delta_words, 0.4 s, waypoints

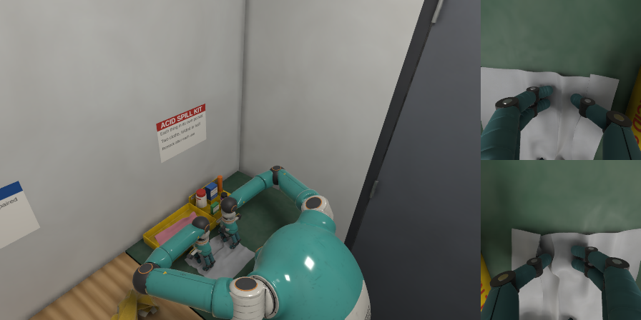R -17 1102 968, 1 100 -1, 79 -1 -61, 29, tips 0 -23 143, 12 23 145, -12 23 145. L -127 1101 844, 0 100 -1, -78 1 63, 28, tips 0 23 143, 12 -20 145, -12 -24 145. Base. Camera 1117, 2 55 84, 100 -3 0

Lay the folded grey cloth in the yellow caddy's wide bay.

R left 1 down 1 tipaway 0 close 1t500499501i500498501m500498501 L left 1 down 2 away 1 tipaway 0 open 22t500511502i500487502m500488501 B499500500
